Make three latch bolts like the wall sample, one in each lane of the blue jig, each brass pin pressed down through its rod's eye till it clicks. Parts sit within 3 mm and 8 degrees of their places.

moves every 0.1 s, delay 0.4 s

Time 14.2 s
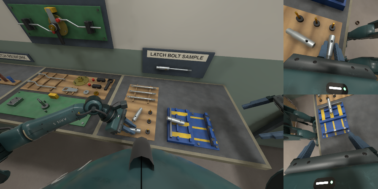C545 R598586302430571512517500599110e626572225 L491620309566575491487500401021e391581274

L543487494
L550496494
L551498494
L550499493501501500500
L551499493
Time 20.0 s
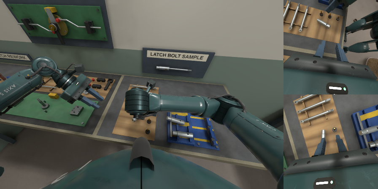C545 R499603325517586548594499467034e563570306 L450589326566574490485500401034e377563268

R497501500
hold
R500500500 L500500500
hold
R501503501
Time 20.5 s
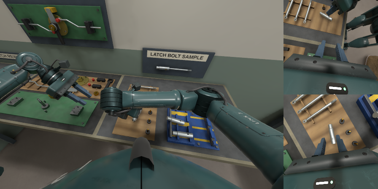C545 R491606326524586544588500453034e553567308 L441588328566574490484500401034e375561266

R503507503e505496502
R506513506500499500500e508493503
R508517509e510491504
R506520507e507492503
R503519505e503492503
R501517502e500494502
R500515500e499497501
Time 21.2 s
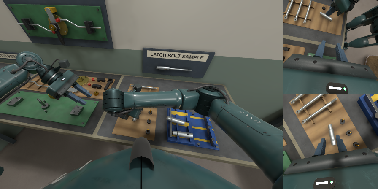C545 R492609327523586545589500454034e554566308 L441588328566574490484500401034e375561266

R500510500e499496501
R500506500500499500466e499494502
Re499494502
hold
hold
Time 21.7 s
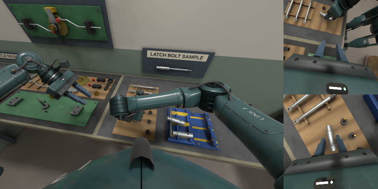C545 R494619329523586545589500454034e556562310 L441588328566574490484500401034e375561266

hold
R500494500
R500487500
R505474501500498500500e508477506
R513463501500494500500e517467507
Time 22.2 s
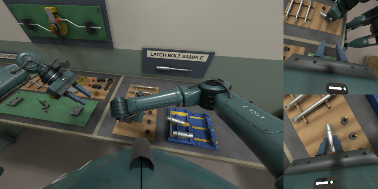C545 R494620329523586545589500455021e555560310 L441588328566574490484500401034e375561266

R527468502500486500500e538471503
R542484503500479500500e560478496
R547495503500473499500
R543498502500470499500
R535499501500469499500
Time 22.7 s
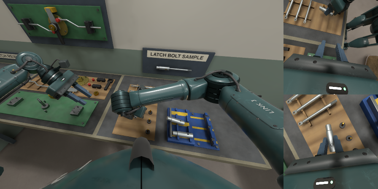C545 R497610329521587546591500459021e559552312 L441588328566574490484500401034e375561266

R530500501500469499500
R527500501500468499500
R525499501501468500500
R522500500500468500500
R521500499500468499500
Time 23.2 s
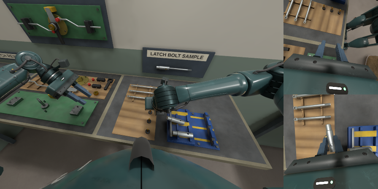C545 R518605330496587550600500508021e594543304 L441587328566574490484500401034e375561266

R520500499500468499500
R520500499500469499500
R521500499501469500500
R522501499501470500500
R523504499500473500500
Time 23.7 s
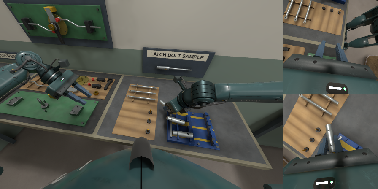C545 R532606330467587537574500567021e619538282 L441587328566574490484500401034e375561266

R523506499500477500500e506502492
R519507498500483500500e503501495
R514505499500488499500
R508504499500493499500
hold
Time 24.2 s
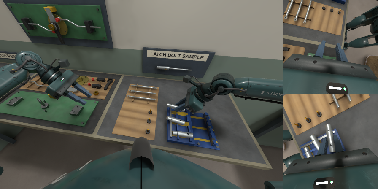C545 R544607330452586515531500595021e625538274 L441587328566574490484500401034e375560266

hold
hold
R500503500
R499507499
R499511499
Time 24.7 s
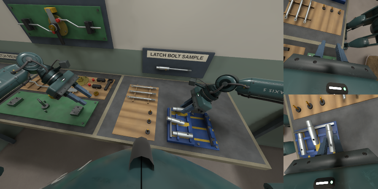C545 R549610330451587508516500599021e625539273 L441588328566574490484500401034e375561266

R500512499
R500510499
R500507500
hold
hold
R500501500500500500513
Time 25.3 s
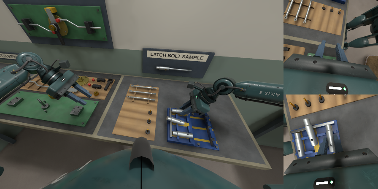C545 R549614329451587508516500599021e625540274 L441588328566574490484500401034e375561266

hold
hold
hold
R500499500
R500494500
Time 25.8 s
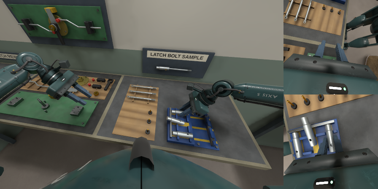C545 R549616329450586508516500599029e624541274 L441588328566574490484500401034e375561266

R500488499
R499480495501501503500
R497474490501500506500
R494478483502500510500
R492487477502500513500
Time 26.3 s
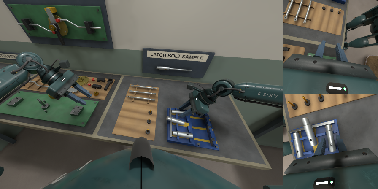C545 R549614329450587508516500599034e625541274 L441588328566574490484500401034e375561266

R492494476502500514500
R493497479502500513500
R495499485501500510500
R497499491501500506500
R498500496
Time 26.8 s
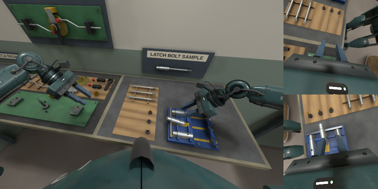C545 R546604320435575511516500599034e630541261 L441588328566574490484500401034e375561266

hold
R500500500
hold
R500500500
R497503501
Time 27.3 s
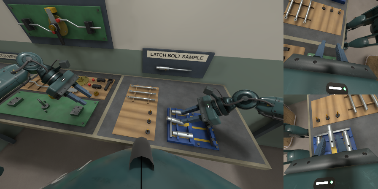C545 R544604315428568513517499599034e632542256 L441588328566574490484500401034e375561266

R494507501
R490512501500499500500
R488515502
R490515502
R493512501
R496508500
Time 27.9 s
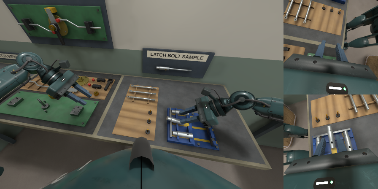C545 R543606316428568512516500599034e632542258 L441588328566574490484500401034e375561266

R498504500
hold
hold
R500500500500500501466
hold
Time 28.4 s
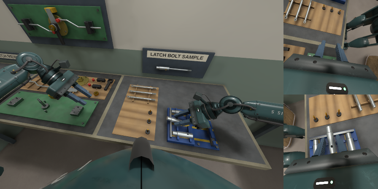C545 R538612316428568512516500599034e629545263 L441588328566574490484500401034e375561266

R501500500500500500500
R500500500
R500499500e498496504
R501495500499500498500e500493502
R503492500499500495500
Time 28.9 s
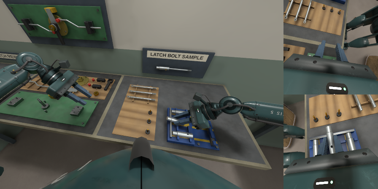C545 R538612316427568512516500599021e629545263 L441588328566574490484500401034e375561266

R508492499499500490500
R511494498498500487500
R512497498497500486500
R511500499498500487500
R508500499499501490500
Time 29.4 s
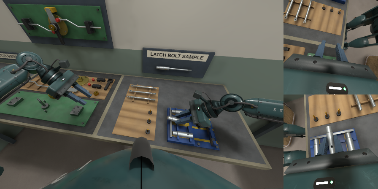C545 R540610316433574511516500599021e629541264 L441588328566574490484500401034e375561266

R505500500499501494500
hold
R501499500
hold
hold
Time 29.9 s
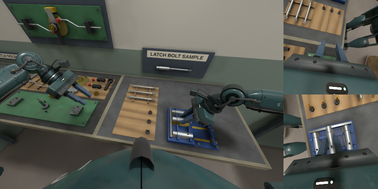C545 R545609315450586508516500599021e629538266 L441588328566574490484500401034e375561266

R500504500
R500508500
R501511499
R501512499
R500510499
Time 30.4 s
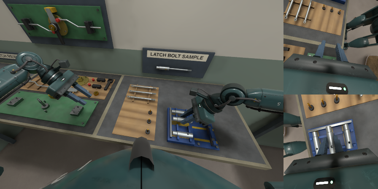C545 R545609315450586508516500599021e629538266 L441588328566574490484500401034e375561266

R500506500
R500503500
hold
hold
R500500500
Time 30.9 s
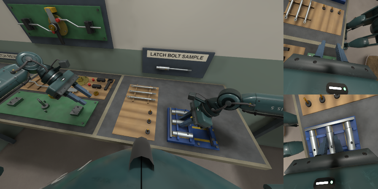C545 R546615315450586508516500599021e628540267 L441588328566574490484500401034e375561266

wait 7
R500500500500500500513
hold
hold
hold
R500499500
R500493500
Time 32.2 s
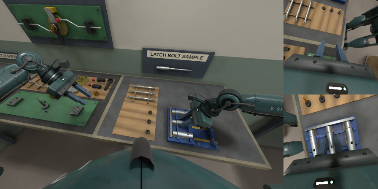C545 R546615315450586508516500599021e628540267 L441588328566574490484500401034e375561266

R499485502
R494475508500500501500
R488470517500500502492
R479479530501500504500
R472492539501500506500
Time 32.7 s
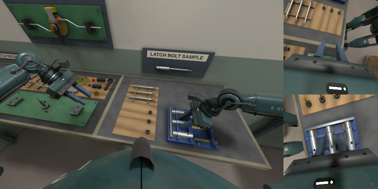C545 R546614315450586508516500599034e628540267 L441588328566574490484500401034e375561266

R469500542501500507500
R470501543501500507500e475506535
R470501544502500507500e472507534
R470501543502500506500
R470501543502500506500
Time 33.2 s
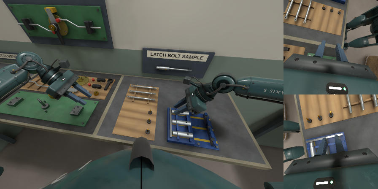C545 R537604327445583509516500599026e623538276 L441588328566574490484500401034e375561266

R470501544502500507500
R471501544501500507500
R471501543501501506500
R471504542501501506500
R473507539502500505500
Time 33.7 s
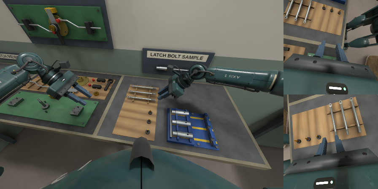C545 R521604350436576510516500599026e608544294 L441589328566574490484500401034e375561266

R477509535
R482510527501501501500
R488508518
R493505511
R497503505
